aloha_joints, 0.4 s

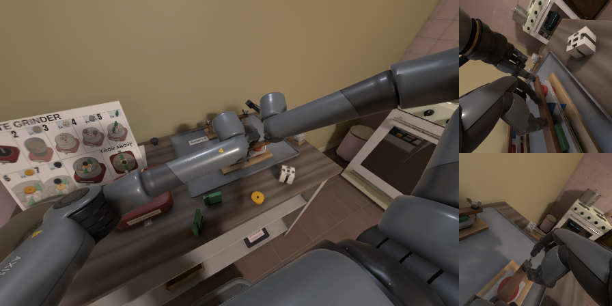R joints -37 133 20 125 70 -65 138, 520 -402 100, 17 5 -98, 27 -96 0, 13, tips 16 27 123, 26 69 125, 6 44 73, -13 40 66. L joints 72 6 -68 86 40 -57 9, 523 -283 89, 42 -2 -91, -15 98 -9, 16, tips 15 -24 123, 25 -68 124, 6 -44 73, -13 -41 65. Torso joints 590. Base. Camera 123 -33 508, 65 -30 -70, -41 -91 0
[1.259, 0.109, -1.194, 1.498, 0.692, -0.990, 0.150, 0.16, 0.015, -0.024, 0.123, 0.025, -0.068, 0.124, 0.006, -0.044, 0.073, -0.013, -0.041, 0.065, -0.649, 2.329, 0.355, 2.173, 1.225, -1.132, 2.416, 0.14, 0.016, 0.027, 0.123, 0.026, 0.069, 0.125, 0.006, 0.044, 0.073, -0.013, 0.040, 0.066, 0.590, 0.000, 0.000, 0.000]

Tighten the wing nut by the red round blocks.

[1.253, 0.106, -1.201, 1.485, 0.697, -0.980, 0.144, 0.20, 0.017, -0.022, 0.124, 0.026, -0.071, 0.125, 0.006, -0.044, 0.073, -0.013, -0.041, 0.065, -0.655, 2.334, 0.358, 2.167, 1.227, -1.124, 2.411, 0.27, 0.017, 0.016, 0.124, 0.026, 0.073, 0.125, 0.006, 0.044, 0.075, -0.013, 0.040, 0.066, 0.590, 0.000, 0.000, 0.000]
